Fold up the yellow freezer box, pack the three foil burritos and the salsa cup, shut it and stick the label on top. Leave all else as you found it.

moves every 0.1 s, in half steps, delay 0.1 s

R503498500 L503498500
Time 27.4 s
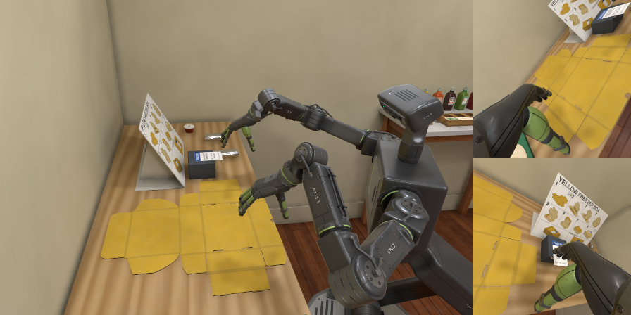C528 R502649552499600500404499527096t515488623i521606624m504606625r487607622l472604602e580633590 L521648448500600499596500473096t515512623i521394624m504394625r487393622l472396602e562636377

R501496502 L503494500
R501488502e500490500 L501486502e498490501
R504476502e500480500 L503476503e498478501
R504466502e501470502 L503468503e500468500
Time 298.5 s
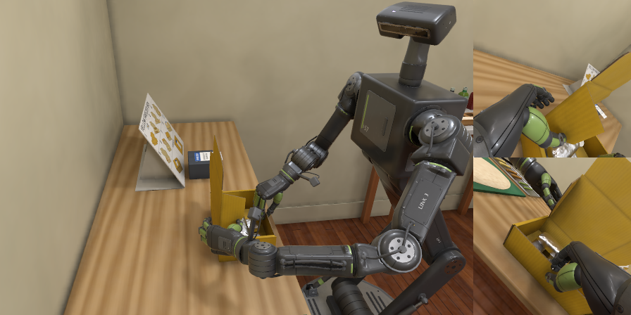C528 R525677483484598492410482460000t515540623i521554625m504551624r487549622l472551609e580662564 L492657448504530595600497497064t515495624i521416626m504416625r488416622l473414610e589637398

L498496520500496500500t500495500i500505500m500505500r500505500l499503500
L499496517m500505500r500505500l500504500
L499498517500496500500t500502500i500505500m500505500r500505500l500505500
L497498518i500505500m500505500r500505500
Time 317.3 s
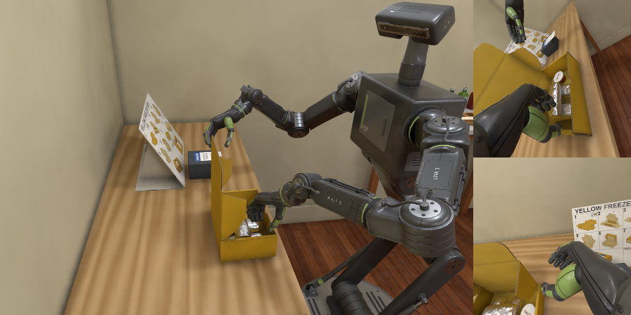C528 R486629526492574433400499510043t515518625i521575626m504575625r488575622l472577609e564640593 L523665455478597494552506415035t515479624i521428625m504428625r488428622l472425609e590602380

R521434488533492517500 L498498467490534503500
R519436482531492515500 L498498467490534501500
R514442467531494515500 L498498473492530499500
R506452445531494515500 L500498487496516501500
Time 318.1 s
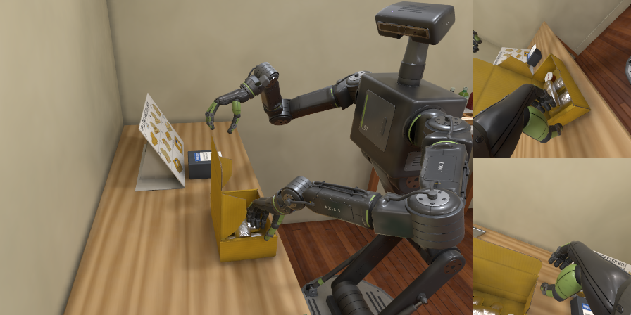C528 R488610506478593471403475495043t515518625i521575626m504575625r488576622l472577609e544623579 L522665448475597493528500404035t515479624i521428625m504428625r488428622l472425609e591598378

R489476394530494517500
R489474397529494515500
R491478416523494512500
R497488456512496508500
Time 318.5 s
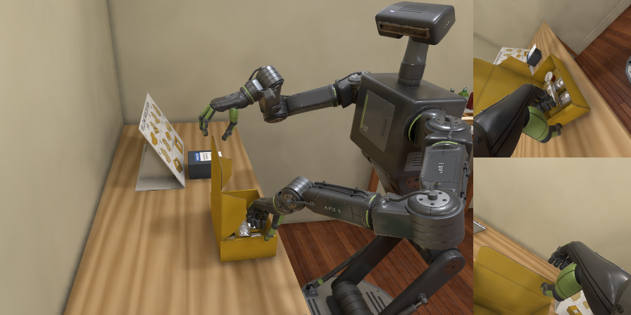C528 R484605482468594492407467483043t515518625i521575626m504575625r488576622l472577609e535609553 L522665448475597493528500404035t515479624i521428625m504428625r488428622l472425609e591597378

hold
hold
hold
hold
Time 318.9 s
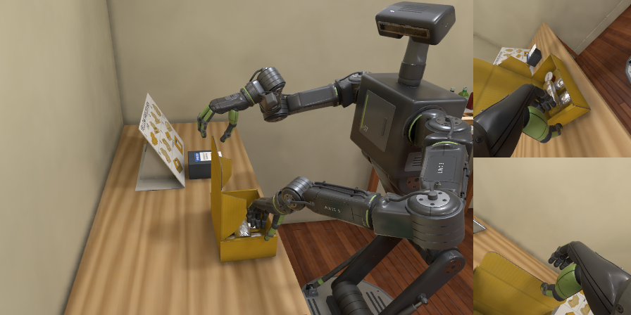C528 R484605481466594493408466482043t515518625i521575626m504575625r488576622l472577609e535609552 L522665448475597493528500404035t515479624i521428625m504428625r488428622l472425609e591597378

hold
R503496500
hold
R503498503
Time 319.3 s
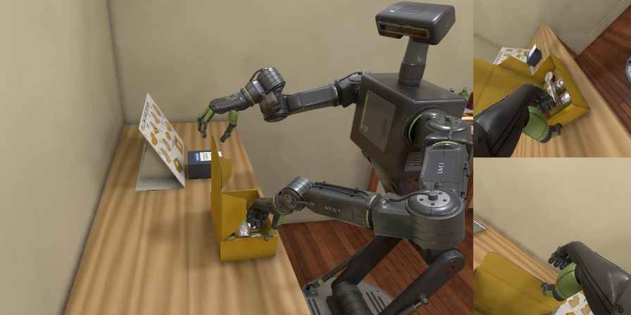C528 R484605480466594493408466482043t515518625i521575626m504575625r488576622l472577609e535609552 L522665448475597493528500404035t515479624i521428625m504428625r488428622l472425609e591598378

R503498503
hold
R503498503t500504500i500496500m500496500r500496500l500496500 L501500502t500496500i500503500m500503500r500504500l500505500
R503510503t500505500i500494500m500495500r500495500l500495500e500502506 L501518504500502500500t500495500i500505500m500504500r500505500l500506500
R504526505500502500500t500505500i500494500m500495500r500494500l500495500e502510509 L502540506t500495500m500504500r500505500l500506500
R504536507t499505500i500494500m500495500r500494500l500495500 L502550506t500496500i500505500m500504500r500505500l500505500
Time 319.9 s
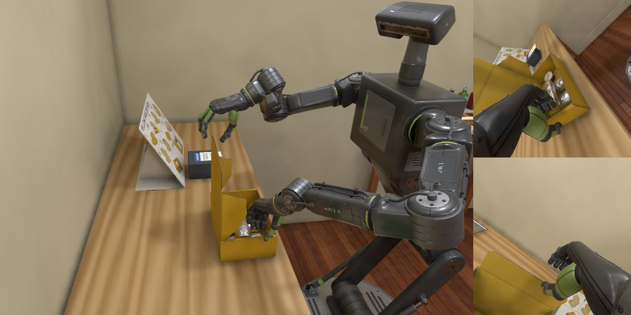C528 R484607480466594493408466482035t516521625i521571626m504571625r488571622l472573609e535610553 L522668448475597493527500404028t515475624i521432625m504431625r488432622l472430609e590600379

R505536506t499505500i500494500m500495500r500494500l500495500 L501548504t500496500i500505500m500504500r500505500l500505500
R504536505t500505500i500494500m500495500r500494500l500495500 L501532502t500496500i500505500m500504500r500505500l500505500
R504534505t500505500i500494500m500495500r500494500l500495500 L501510502498502501500t500496500i500505500m500504500r500501500l500505500
R504522505t500505500i500494500m500495500r500494500l501495500 Lt500496500i500505500m500504500l500505500
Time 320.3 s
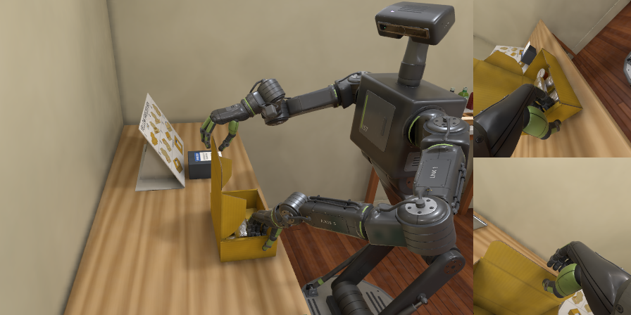C528 R485615481466594494408466483022t515527625i521563626m504565625r488564622l472567609e537615555 L522677449475597493527500404018t515470624i521438625m504436625r488436622l472436609e589603380

Rt500505500i500494500m500495500r500494500l501495500 Lt500496500i500505500m500504500l501500500
Rt500505500i500494500m500495500r500494500l500495500 L503498500t500496500i499500500m500499500l501499500
R501498502t500505500i500493500m500494500r500494500l500495500 Lt500496500i500499499
Rt500505500i500493500m500494500r500494500l500495500 Lt500496500
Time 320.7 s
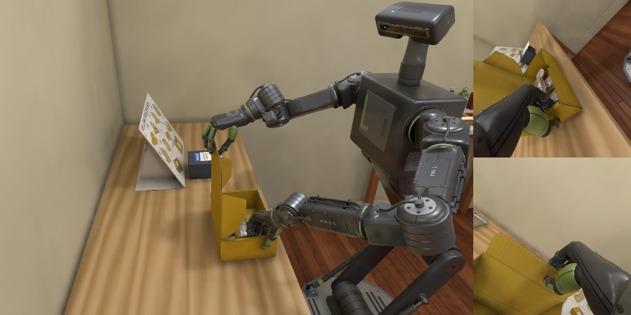C528 R485617481466594493408466483010t515533625i521556626m504559626r488556622l472561609e537616556 L522677449475597493526500404012t515465624i521439626m504438625r488436622l473437609e589603380

Rt500506500m500494500l500495500 Lt500496500
R503498503t500504500m500494500l500495500 Lt500496500i499500500
Rt501510497i499493498m501499499r500495499l500492500 Lt499496500i500499500
Rt502520492i499489496m501498497 Lt500499499i500501500r500501500
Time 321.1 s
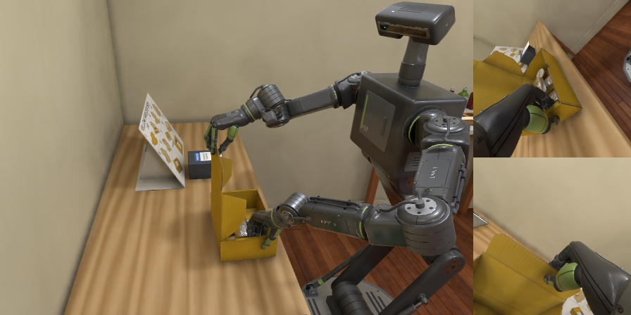C528 R485617481466594494408466483002t515535626i521552626m504552626r488552622l472555609e537616556 L522677448475597493526500404009t515461624i521438625m504436625r488436622l473437609e589603380

Rt503528487i498486493m501497496r501496498l501498499 Lt501490496i500506498m500503499r500502499
R500498503500502500500i498487495r501496498l502497499 L501502502t502481492i499511497m500506498r500504499
Rt503526488i499488495m500498499 L503508503t503477490i499512496m500507498l500501500
Rm500497499l502497499 L503510503l500502500
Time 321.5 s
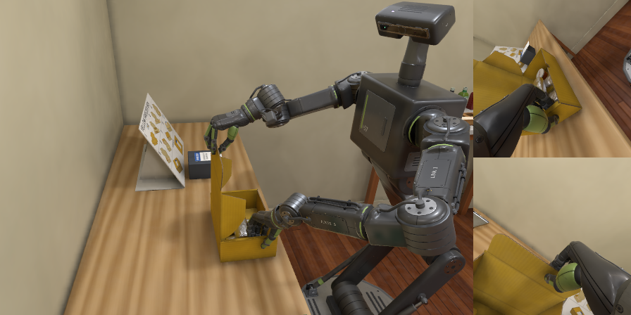C528 R485617481467594494407466482000t515537624i518550625m505551623r488551622l472553610e537616555 L522677448475596493526500404006t515459624i521440625m504438625r487436622l473436609e589603380

Rt503525489l502496499 L503514503m500505498r501504499
hold
L501514502l500502499
hold
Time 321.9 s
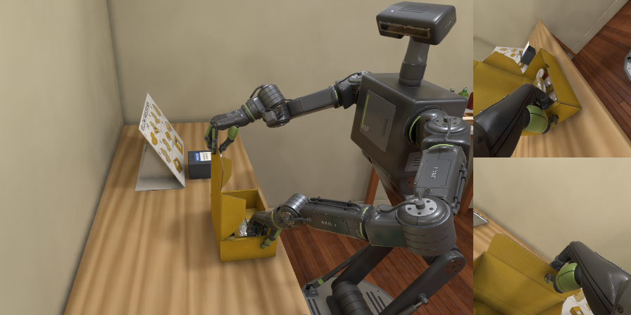C528 R485617481467594494407467482000t515537624i519549625m505551623r487550622l472552610e537616555 L522677449474596493526500404004t515459624i520441624m504439624r488437621l472437609e589604381

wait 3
R498496504
hold
R500496506
R500496506
hold
hold
R502498506496502514500
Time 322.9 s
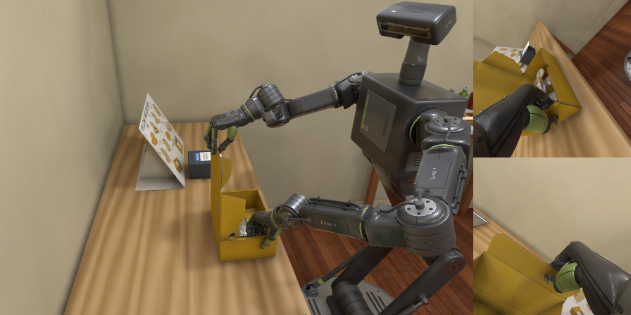C528 R485617481467594494407467482000t515537624i519549625m505551623r487550622l472552610e537616556 L522677449474596493526500403004t515459624i520441624m504439624r488437621l472437609e589604381

R505498506495502528500
R508500506493500535500
R510502505491500536500
R512504505491502536500t502526489i501489495m500499499r500497499l501495498e514526525
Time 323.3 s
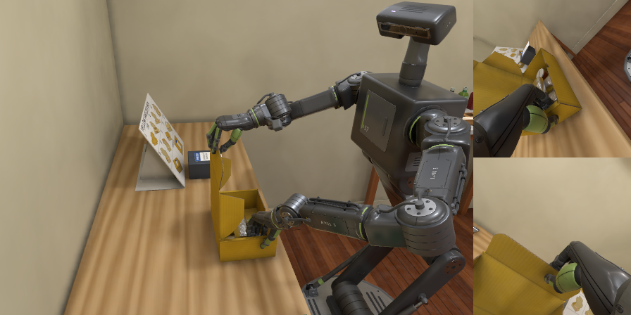C528 R485617482447584490418446484000t515535624i519550625m505550623r488550622l472552610e540622561 L522677449474596493526500403005t515459624i520441624m504439624r488437622l472437609e589604381

R515504505493502538500
R518506506494502536500
R521508506493502538500i499491497m500499500l502494498
R522512507491502536500
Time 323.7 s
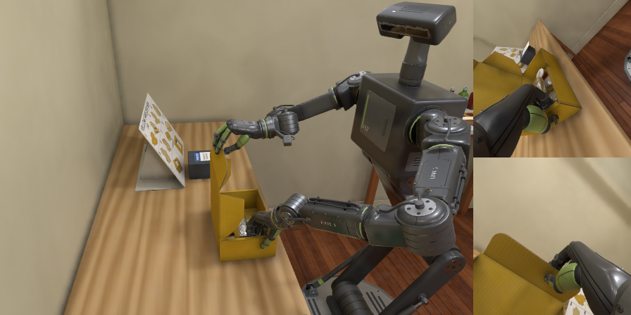C528 R489618482426566487435425487000t515535624i521550625m505551623r487550622l472553610e543628566 L522677449474596493526500403005t515459624i520441624m504439624r488437622l472437609e589604381

R525516508491502536500 Lt505478490m500504499r500503499l501502500
R528524508493502535500
R528532508493502532500e524530516
R525544508493502532500
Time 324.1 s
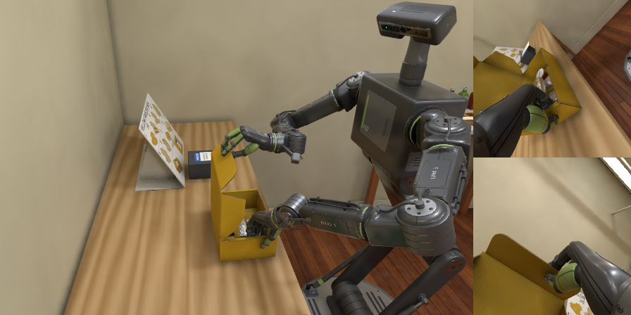C528 R494621483412545484456411491000t515537624i521550626m504551624r487550622l472552610e548635570 L522677449474596493526500403005t515459623i520441625m504438625r488437621l473437609e589604381

R521554506493502532500i499490496m500498499r501495498l502495498
R512560505493500532500
R504560505492500531500
R494560502493500529500
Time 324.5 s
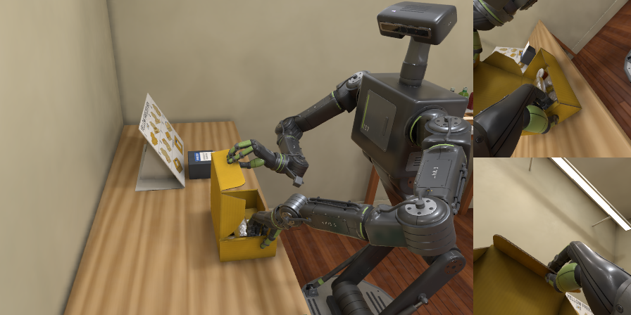C528 R497630484404520483480402496000t515538624i522551626m504552624r487550622l473548609e554641571 L522677449474596493526500403005t515459623i520441625m504438625r488437621l473437609e589604381

R488560502493500529500t501523490i498488494m500497498e509516477
R490548501496500520500
Rt501522491i498483493m500493496r502491496l499501500
hold
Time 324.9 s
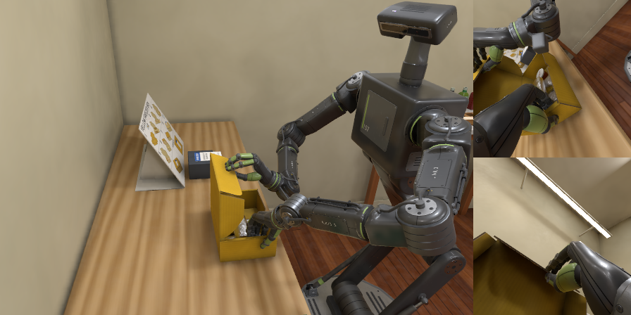C528 R496636483402502482498400499001t514539623i519554626m504555625r486553623l473548608e555643567 L522677449474596493526500403005t515459623i520441625m504438625r488437621l473437609e589604381

hold
R500502506503500479500t502518493i503482493m501493497r502492497 L503506500t505481492i500508497m500504499r500503499
R504486507504500465500t501508498i502492498m500497499r501497499 L503500500t502492497i500503499m500502499r500501500l500501500
R505478506505500462500t500499500i500501500m500501500r500501500 L504500502t500501500i500499500m500499500r500499500l500499500
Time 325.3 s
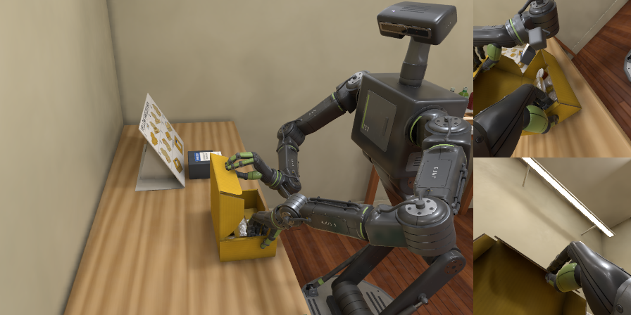C528 R496634484403513482487401497001t515538624i518554626m504554624r486552623l472548609e555643569 L522677448474596493526500403005t515459624i521440625m504438625r488437622l473437609e589604381

R505474506504500465500t499498500i499504500m500504500r500504500l500503500 L504500502t500503500i500498500m500497500r500497500l500497500
R504468505504500471500t500496499i499505500m500506500r500506500l499505500 Lt500504500i500496500m500495500r500495500l500496500
R505468503505500475500t500486500i498519498m500513500r501516499l499518501e486484502 Lt500519500i500485500m500486500r500487500l500487500
R514468504505500478500t501479500i500529496m500517500r500526499l499526501e486484499 Lt500530500i500473500m500476500r500478500l499477500e496494501
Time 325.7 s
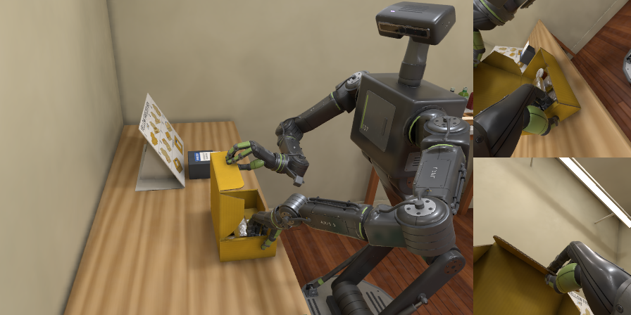C528 R497628484408535483465406494013t514532624i517559627m504561624r486560623l471556609e553640571 L522677448475597493526500404019t515467624i521434625m504431625r487430622l472430609e589604381

R525468505503500482500t501483501i503526495m500514501r501519499l500521501e490490498 Lt500537501i500466501m500470501r500469500l499472497
R534466506501498483500i502511499m500510501r501509499l500512500 L500492503t500533499i500474500m500475501r500475501l500477494
R537466503504496483500i503499501l501506499 L501488502m500482500r500482499l501488495
R522464495506492482500i502495502l501504499 L503484503t500511498i500493498r500490499l500492496
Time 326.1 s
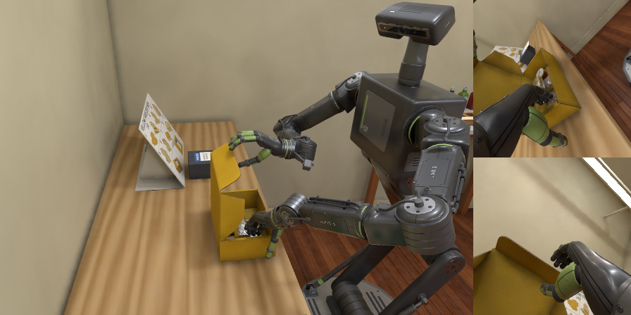C528 R503623485413547483454412491048t515516625i519582624m503576625r487579622l471577610e552639571 L522677448475597493527500404090t515505624i521399626m504401626r487400623l472401605e589603381

R503462485504486480500 L503484503m500495499r500494499
R481458474505482478500 L500482503r500498500
R467458468506478476500 L502476499
R462462467507474478500e466442497 L505458485r500501500
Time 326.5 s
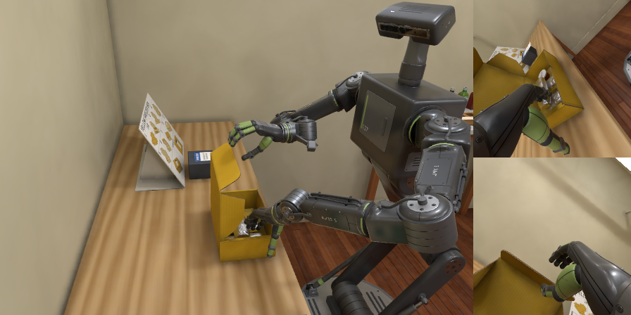C528 R501614479426563475441422479047t515515625i521578625m503578625r487578622l472580609e545631568 L522673448475597493527500404096t515512623i521394624m504393625r487392622l472396602e590601380

R462470467509472479500 L508442469502498499500
R464488473507470481500 L509454455503496497500
R464504476507468484500 L510472447506492495500
R463516481507468486500 L503486451513486491500
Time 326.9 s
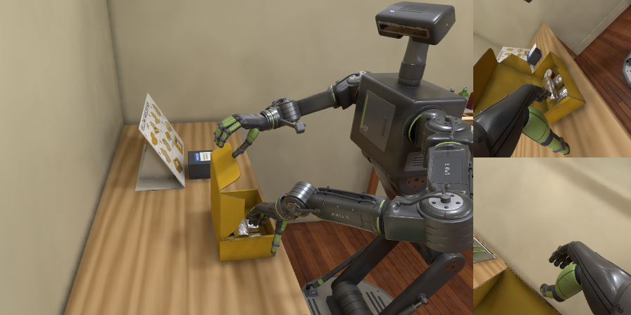C528 R494611472441574466437432462047t515515625i521578625m503578625r487578622l472580609e541622569 L523664440476597494529502404096t515512623i521394624m504393625r487393622l472396602e595597376

R466520484505470488500 L493494458518480487500
R478514493504482492500 L487498466520476486500
L485496470520476486500
L488496471521476485500
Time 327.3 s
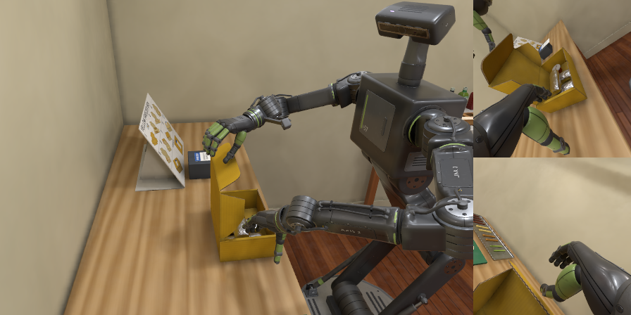C528 R488615468453579460440439449047t515515625i521578625m503578625r487578622l472580609e539617572 L522663432486599506544511411096t515512623i521394624m504393625r487393622l472396602e601598374

L490496472521476485500
L487498472521476485500
L485498470521476485500e498504501
L487498472520476486500
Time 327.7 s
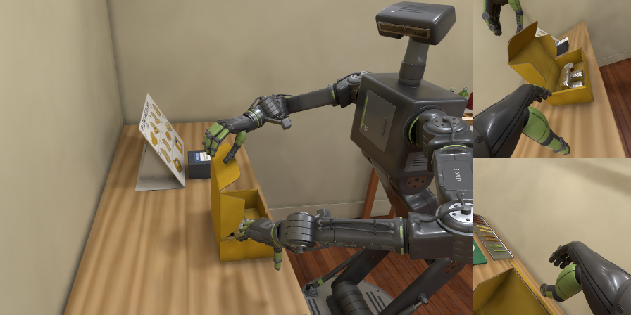C528 R489615468453579460440439449047t515515625i521578625m503578625r487578622l472580609e539617572 L519662425495598521561519423096t515512623i521394624m504393625r487393622l472396602e603601373

L488496473520476486500
L489498475521476485500
L486500478521474485500
L483504486521474485500
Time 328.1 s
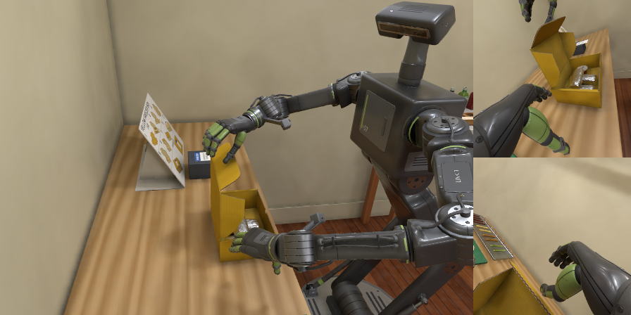C528 R488615468453579460440439449047t515515625i521578625m503578625r487578622l472580609e539617572 L516662420501593536576523440096t515512623i521394624m504393625r487393622l472396602e603602373

L479504494521476485500
L477506501521476485500
L474506506520476486500
L474508509521476488500
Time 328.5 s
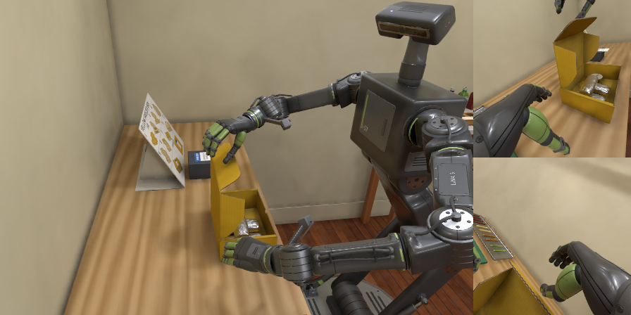C528 R488615468453579460440439449047t515515625i521578625m503578625r487578622l472580609e539617572 L510664419503585553590521462096t515512623i521394624m504393625r487393622l472396602e600606375

L475506508522476486500e488532513
L478508508521476485500e490534513
L478508508521474485500e492528512
L477508509522474486500e490528513
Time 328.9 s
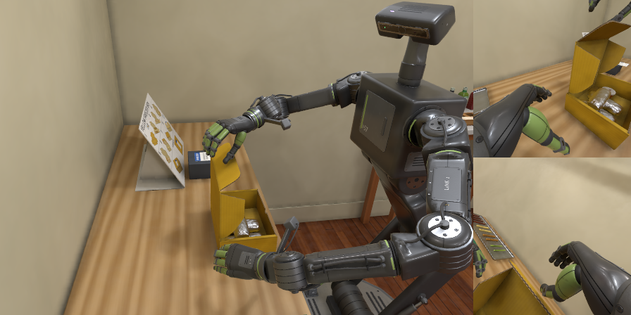C528 R488615468453579460440439449047t515515625i521578625m503578625r487578622l472580609e539617572 L504665421501574567597515483096t515512623i521394624m504393625r487393622l472396602e598612378

L477510509521476485500e487530516
L475508511520478486500e490526516
L478508514518478487500e492526515
L483514523512488490500e484524519
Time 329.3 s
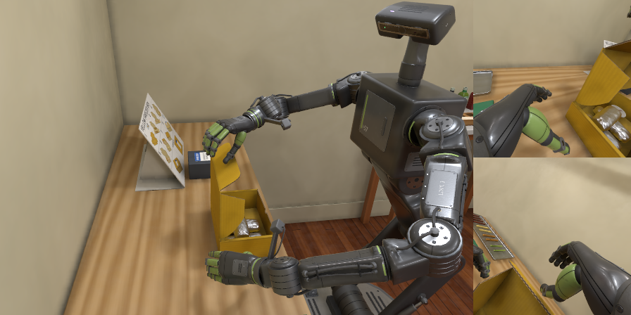C528 R488615468453579460440439449047t515515625i521578625m503578625r487578622l472580609e539617572 L498667423496562578600505502096t515512623i521394624m504393625r487393622l472396602e597618381

L487520534504498492500e476518521
L491524552492512496500
L496528561486522499500
L503526563484522500500
